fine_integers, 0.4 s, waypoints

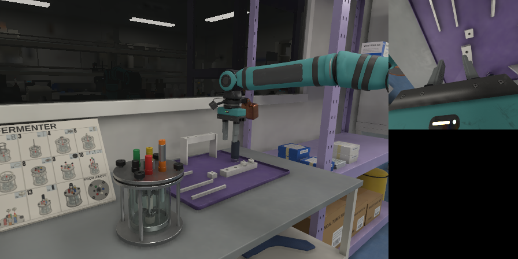R 734 88 985, 0 1 -100, 100 2 0, 41. Base. Camera 18 842 1212, 77 -61 -19, -62 -78 2
73413,8764,98472,-21906,-22379,-120,4083,0,0,0

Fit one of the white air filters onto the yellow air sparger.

78897,-6834,89385,-21862,-22532,-7,4543,-3,-6,0
